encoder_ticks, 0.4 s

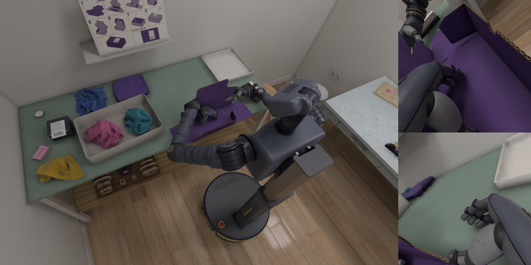R joints 16 24 -10 78 94 -50 2, 583 -158 848, 0 93 -36, 100 0 0, 53, tips 15 13 125, 21 81 125, 4 81 125, -13 82 122, -28 84 109. L joints 43 32 -57 92 79 -67 -50, 480 59 815, 2 -2 -100, 3 100 -2, 96, tips 16 9 123, 21 -105 124, 4 -106 125, -13 -107 121, -28 -104 102. Torso joints 704. Base. Camera -191 564 2001, 44 -29 -85, -47 -88 6
2226,2324,1934,2934,3113,1483,2073,53,15,13,125,21,81,125,4,81,125,-13,82,122,-28,84,109,2533,2409,1402,3094,2949,1288,1477,96,16,9,123,21,-105,124,4,-106,125,-13,-107,121,-28,-104,102,704,0,0,2048

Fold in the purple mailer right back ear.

2130,2337,1926,3067,3077,1532,2132,55,15,11,124,21,80,125,4,80,125,-13,81,122,-28,83,109,2532,2406,1390,3081,2934,1281,1484,85,17,8,123,21,-106,124,4,-93,128,-13,-106,122,-28,-105,102,703,0,0,2048
